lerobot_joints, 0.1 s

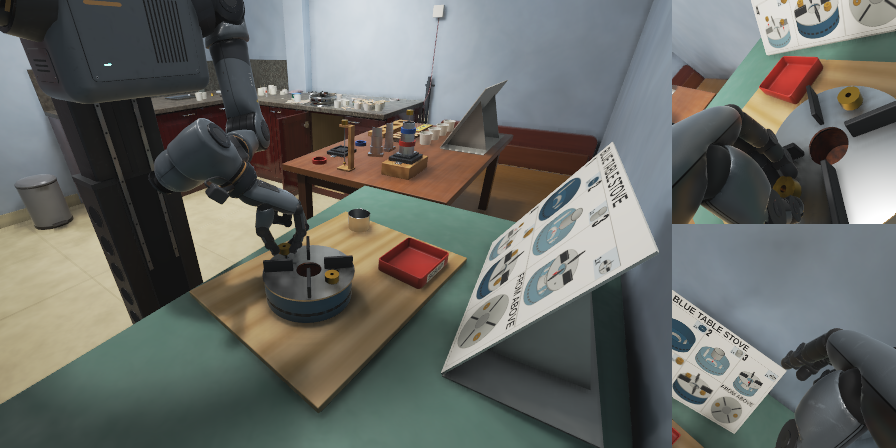R joints 111 35 -66 66 -103 90 -126, 599 68 557, 0 0 -100, 100 0 0, 96, tips 17 -13 122, 29 106 123, 6 107 125, -18 107 121. L joints 16 -1 -57 90 -23 -115 109, 443 -5 93, 0 1 -100, -54 -84 -1, 15, tips 16 -31 123, 25 -62 124, 6 -63 124, -13 -42 56. Torso joints 779. Camera 823 -386 424, -50 73 -47, 83 56 -1
{"right_j1.pos": 110.8, "right_j2.pos": 35.3, "right_j3.pos": -66.4, "right_j4.pos": 66.2, "right_j5.pos": -102.7, "right_j6.pos": 89.6, "right_j7.pos": -125.9, "right_grip.pos": 100, "right_thumb_x.pos": 16.8, "right_thumb_y.pos": -12.7, "right_thumb_z.pos": 121.9, "right_index_x.pos": 29.1, "right_index_y.pos": 105.9, "right_index_z.pos": 123.5, "right_middle_x.pos": 5.6, "right_middle_y.pos": 107.0, "right_middle_z.pos": 124.6, "right_ring_x.pos": -18.0, "right_ring_y.pos": 106.8, "right_ring_z.pos": 121.1, "left_j1.pos": 16.2, "left_j2.pos": -1.2, "left_j3.pos": -56.5, "left_j4.pos": 89.8, "left_j5.pos": -22.7, "left_j6.pos": -114.8, "left_j7.pos": 109.1, "left_grip.pos": 16, "left_thumb_x.pos": 16.0, "left_thumb_y.pos": -30.7, "left_thumb_z.pos": 122.9, "left_index_x.pos": 24.8, "left_index_y.pos": -61.7, "left_index_z.pos": 124.2, "left_middle_x.pos": 5.6, "left_middle_y.pos": -63.4, "left_middle_z.pos": 124.3, "left_ring_x.pos": -13.5, "left_ring_y.pos": -42.1, "left_ring_z.pos": 56.5, "t1.pos": 779.2}

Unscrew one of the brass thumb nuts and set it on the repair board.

{"right_j1.pos": 110.8, "right_j2.pos": 35.4, "right_j3.pos": -66.4, "right_j4.pos": 66.3, "right_j5.pos": -102.6, "right_j6.pos": 89.6, "right_j7.pos": -125.9, "right_grip.pos": 100, "right_thumb_x.pos": 16.8, "right_thumb_y.pos": -12.7, "right_thumb_z.pos": 121.9, "right_index_x.pos": 29.1, "right_index_y.pos": 105.9, "right_index_z.pos": 123.5, "right_middle_x.pos": 5.6, "right_middle_y.pos": 107.0, "right_middle_z.pos": 124.6, "right_ring_x.pos": -18.0, "right_ring_y.pos": 106.8, "right_ring_z.pos": 121.1, "left_j1.pos": 16.6, "left_j2.pos": -1.5, "left_j3.pos": -56.4, "left_j4.pos": 90.0, "left_j5.pos": -22.7, "left_j6.pos": -115.4, "left_j7.pos": 108.5, "left_grip.pos": 0, "left_thumb_x.pos": 18.5, "left_thumb_y.pos": -48.4, "left_thumb_z.pos": 117.0, "left_index_x.pos": 23.8, "left_index_y.pos": -52.9, "left_index_z.pos": 121.1, "left_middle_x.pos": 5.6, "left_middle_y.pos": -54.0, "left_middle_z.pos": 120.3, "left_ring_x.pos": -13.3, "left_ring_y.pos": -41.7, "left_ring_z.pos": 56.8, "t1.pos": 779.1}
